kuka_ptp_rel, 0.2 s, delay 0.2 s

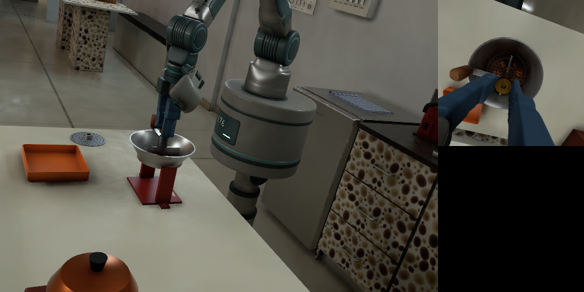R joints -29 39 99 0 41 32, 531 278 180, 1 0 -100, 5 100 0, 28. Torso joints 266. Camera 1035 1236 580, -54 -77 -35, -84 49 22

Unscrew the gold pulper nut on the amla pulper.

PTP_REL {A1 0.08, A2 -0.49, A3 0.98, A4 -0.26, A5 -0.29, A6 -24.35}
GRIP(0.0)
